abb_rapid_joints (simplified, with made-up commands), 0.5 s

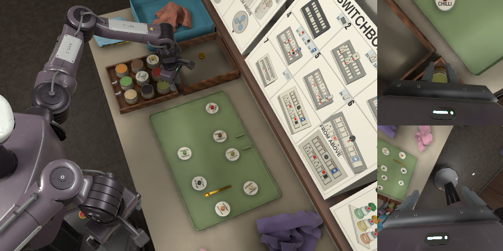R joints 170 24 -120 114 -68 68 -157, 334 -80 491, 0 0 -100, -48 -88 0, 110. L joints 71 94 -94 81 -61 8 61, 354 613 84, 12 -4 -99, -30 -96 0, 30. Torso joints 794. Base. Camera 503 -262 1327, -5 48 -87, 99 12 1
T_ROB_R: MoveAbsJ [169.6,23.5,-119.7,114.2,-68.2,67.6,-157.1], v10, fine, tool0;
T_ROB_R: g_MoveTo 110.0;
T_ROB_L: MoveAbsJ [71.0,94.1,-93.7,81.0,-61.3,8.3,61.3], v10, fine, tool0;
T_ROB_L: g_MoveTo 29.6;
Set_torso [793.6];
Set_base [0.0,0.0,0.0];

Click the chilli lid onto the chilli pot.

T_ROB_R: MoveAbsJ [169.6,23.6,-119.6,114.3,-68.3,67.7,-157.0], v10, fine, tool0;
T_ROB_L: MoveAbsJ [75.4,79.1,-96.0,69.9,-57.7,9.9,66.0], v300, fine, tool0;
